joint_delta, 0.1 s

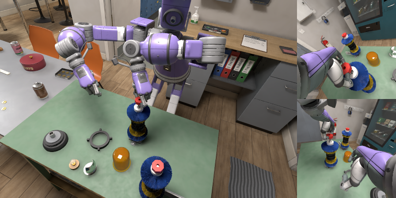R joints 124 64 -84 96 121 -68 -8, 500 -195 258, -28 28 -92, 71 71 0, 30, tips 16 16 107, 16 78 108, 6 44 75, -10 40 66. L joints 148 9 -104 97 90 -104 130, 496 8 270, 0 1 -100, -65 -76 0, 20, tips 17 -22 107, 17 -70 108, 6 -44 63, -10 -42 56. Torso joints 399. Base. Camera 948 197 776, -68 -23 -70, -39 92 8

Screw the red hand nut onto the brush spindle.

R500500500500500500500501t500501499i500500500m500500500r500500500 L497495499495500499506485t500491497i502511496m500500500r500500500 B500500500
